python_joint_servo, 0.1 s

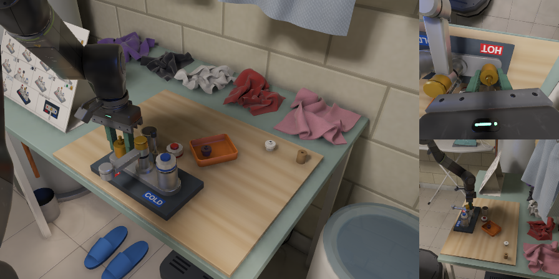R joints -44 51 85 0 44 -153, 479 316 76, 0 0 -100, -28 96 0, 37. Torso joints 484. Base. Camera 119 -284 619, 59 52 -61, 66 -75 1
arm.servo_j([-0.767, 0.893, 1.477, 0.005, 0.768, -2.664])
arm.gripper.move(0.037)
torso.move(0.484)
base.move(0.000, 0.000, 0.000)

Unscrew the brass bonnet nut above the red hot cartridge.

arm.servo_j([-0.769, 0.893, 1.476, 0.005, 0.771, -2.933])
arm.gripper.move(0.052)
